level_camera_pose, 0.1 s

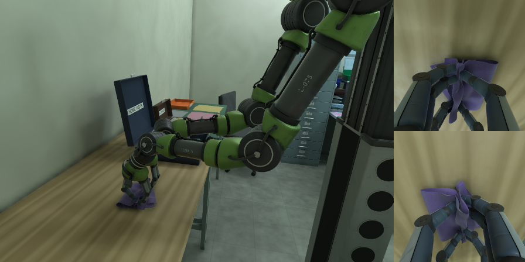R -174 508 845, 1 100 -8, 99 -2 -16, 1, tips 0 -9 144, 12 10 145, -12 9 146. L -187 510 754, 3 100 7, -99 2 15, 2, tips 0 9 142, 12 -12 145, -12 -8 145. Base. Camera 1356, 1 31 95, 100 -5 0
R457627461501600492599498484001t500500500i500500500m500500500 L453627439503600507401502515002t500500500i500500500m500500500 B500500500

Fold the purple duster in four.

R457628461501600492599498484000t500527483i500479489m500476487 L453628438503600507401502515000t500476486i500519491m500521488
